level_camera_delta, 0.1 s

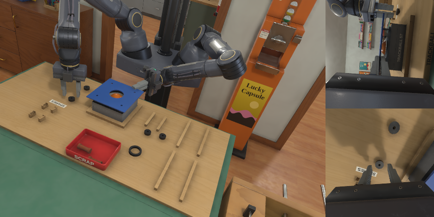R -255 583 804, 0 100 0, 100 0 6, 40. L -13 545 850, -67 0 -75, 0 100 0, 4. Base. Camera 634, 11 59 80, 98 -18 0

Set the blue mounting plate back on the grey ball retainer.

L500505500500500500496
